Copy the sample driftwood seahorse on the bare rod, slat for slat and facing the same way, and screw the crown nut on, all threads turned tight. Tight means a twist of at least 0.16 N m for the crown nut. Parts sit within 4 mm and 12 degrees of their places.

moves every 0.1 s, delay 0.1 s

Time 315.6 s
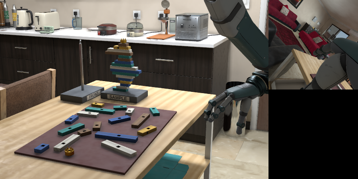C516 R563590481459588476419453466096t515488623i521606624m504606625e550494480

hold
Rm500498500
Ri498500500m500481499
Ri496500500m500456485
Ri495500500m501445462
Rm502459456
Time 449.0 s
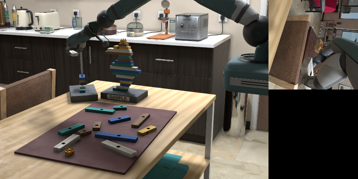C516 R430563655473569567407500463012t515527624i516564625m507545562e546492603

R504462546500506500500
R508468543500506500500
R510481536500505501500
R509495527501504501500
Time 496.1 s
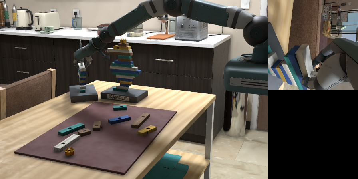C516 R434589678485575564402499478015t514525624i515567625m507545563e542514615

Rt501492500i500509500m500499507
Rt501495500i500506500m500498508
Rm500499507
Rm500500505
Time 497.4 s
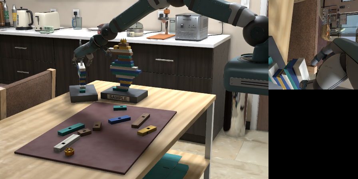C516 R437583663482577561403496475027t515518624i515576625m507544574e545498607

R506490439489501501500
R505494438487502502500
R503499438485503502500
R502503438483505501500
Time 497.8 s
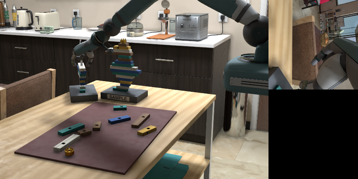C516 R440580637480585548403489478027t515518624i515576625m507544574e548487597

R500506438482506500500
R500510438482507500500
R499514439481508500500
R498517440480509499500
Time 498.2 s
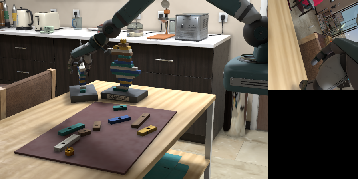C516 R440583609483595525402484491027t515518624i515576625m507544574e547485588

R497521441480510499500
R497524442480511498500
R497528444480511497500
R496531445481512497500
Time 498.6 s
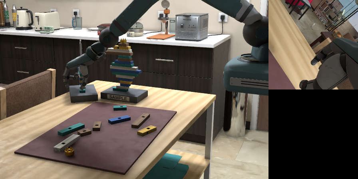C516 R439593583487599498401487511027t515518624i515576625m507544574e543490579

R496533451483511497500
R497535459485510497500
R498534470489508498500
R498529481493505499500
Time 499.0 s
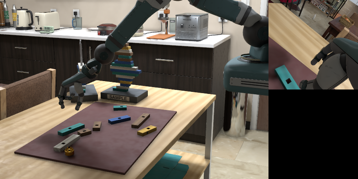C516 R438608563490597476404497528027t515518624i515576625m507544574e537501573

R499520490496503499500
R500509496
hold
hold
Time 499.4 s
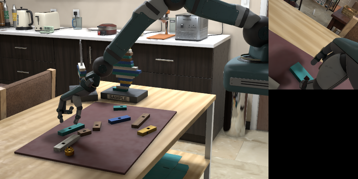C516 R438615559490595471405500532027t515518624i515576625m507544574e535505571

hold
R501509500
R501517500
R500519500
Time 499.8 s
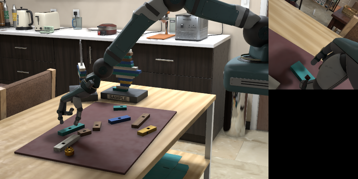C516 R438618559491595472405500532027t515518624i515576625m507544574e534506571

R500516501
R500509501500500501500
hold
hold
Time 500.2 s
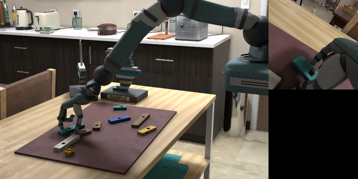C516 R438623559490595472405499532027t515518624i515576625m507544574e533511571

hold
Rt500505500i500495500
hold
Ri500495500
Rt500503500i500495500
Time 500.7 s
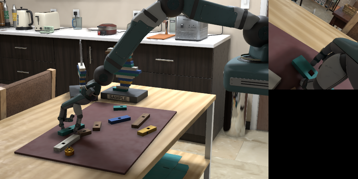C516 R438623559490595472405499532021t515522624i515572625m507544574e533511571

Ri500495500
Rt500503500i500495500
Rt500503500i500495500
Rt500499500i500499500
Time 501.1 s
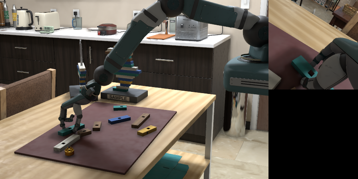C516 R438623559490595472405499532017t516524624i515567626m507544574e533511571

Rt500505499i501494498m499500499
Rt501511498i502488497m500500497
Rt501515497i502486496
Rm500500497
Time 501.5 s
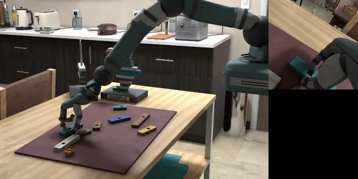C516 R438623559490595472405499532014t516525624i516564625m506544572e533511571

R502494499502498499500t501516496i502486496m500500497
R503483498505494497500m500500497
R506473496510487493500m500500497
R510468493516478489500m500500497
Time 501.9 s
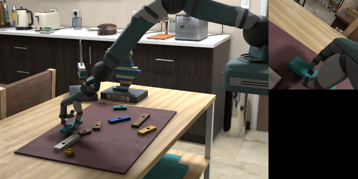C516 R439619559495597476403501526013t515526624i516564625m507544568e534508571

R513469491519471487500
R514473490519467485500m500500497
R515478489518465485500
R516483489516465485500
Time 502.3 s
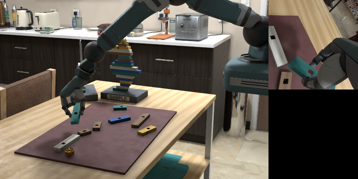C516 R447605556519597511405521478013t515526624i516564625m507544565e537500568

R517487489514464485500t502515496m500501498
R517490490512463485500
R518493491511462485500
R518495491509462484500
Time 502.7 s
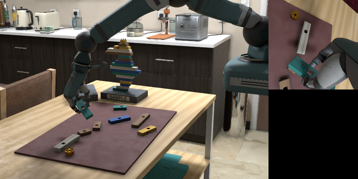C516 R454600553524588542436547439013t515526624i516564625m507545563e537503564

R519498492507462484500
R519501492505462484500
R520504493503462484500
R520505493501462484500
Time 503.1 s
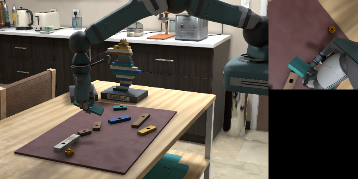C516 R461600551515579559482561423013t515526624i516564625m507545563e536507560

R520508494499462483500t503514497
R520509495498463482500
R520512495496463482500
R520514496494464482500
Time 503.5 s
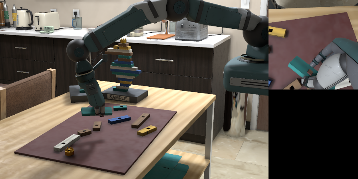C516 R469603548500579562542556429013t516526624i516564625m507545563e534513556

R519517496492465481500
R519520496490466480500
R518523497488467479500
R517525497487469479500
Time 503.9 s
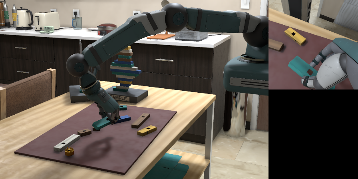C516 R477611546494587548586529458013t516526624i516564625m507545563e533522553

R514526498487474482500
R511524498489481486500
R507517499493489492500
R503508499497496497500
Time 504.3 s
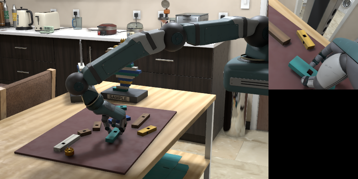C516 R483623545503595530599500490013t516526624i516564625m507545563e532540552

hold
R500500500500500500500
hold
hold
Rt501508498i501493498
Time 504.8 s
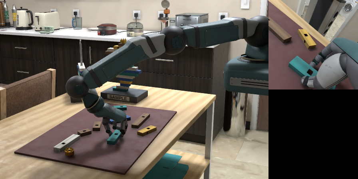C516 R483623545503595530600500491013t516526624i516564625m507545563e532541552

Rt500499500i500499500
Rt500498500i500502500
Rt500496500i500504500
Rt500494500i500508500m500499503
Rm500499507
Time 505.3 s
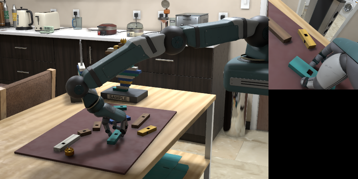C516 R483623545503595530600500491017t516523624i516567625m507545563e532541552

Rt499498500m500498507
Rm500500506
Ri499500500m500500505
R500499500t500501500
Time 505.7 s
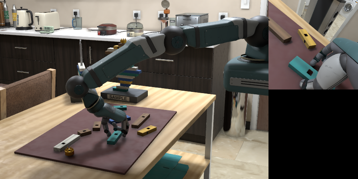C516 R483623545503595530600500490024t515519624i516573626m507543571e532541552

R500493499502503502500
R501484499506509507500
R502480498510517513500
R502483497513525519500m500500501
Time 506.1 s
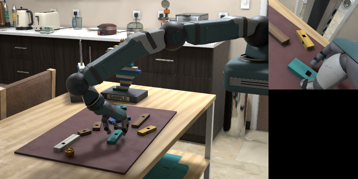C516 R483619545499593536598508481023t515520624i515573626m507543573e533528551

R501488497514530521500
R500492498512532521500
R499495500510534521500
R498496500508535520500
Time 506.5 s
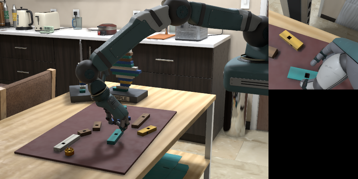C516 R484614543492584554578539450023t515520624i515573626m507543574e536514550

R498497501506536519500
R498498501503537518500
R497498501501537518500
R497498501499537517500
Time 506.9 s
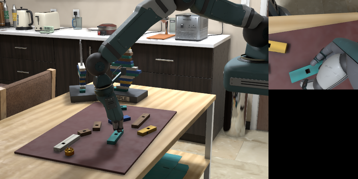C516 R483613543502577563527561425023t515520624i515573626m507543574e539503552

R498499501497538516500
R498499501495538515500
R498499502493538515500
R499499502491538515500
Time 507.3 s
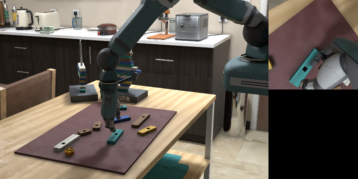C516 R482612543518583552461555426023t515520624i515573626m507543574e544492557

R500499502489537514500
R500500503488536513500
R500501503486536513500
R501501503484536513500
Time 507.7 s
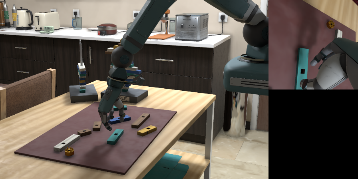C516 R482613543522594525417532455023t515520624i515573626m507543574e548485560

R502501504482535513500
R503503504480534512500
R502504504478533512500
R503506504476531512500
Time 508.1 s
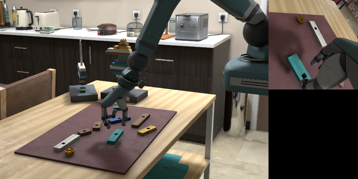C516 R483614543511599492401510493023t515520624i515573626m507543574e549483562

R503505504481523510500
R501503502490511505500
hold
hold
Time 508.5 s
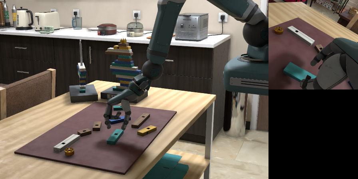C516 R483615544491594466403500525023t515520624i515573626m507543574e547485563

hold
R499508501500500500500
R499516501499501500500
R499519500
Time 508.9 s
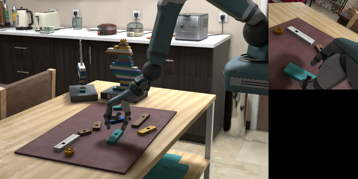C516 R483618544491593466403500526023t515520624i515573626m507543574e545488563

R499516500
R500509500
hold
hold
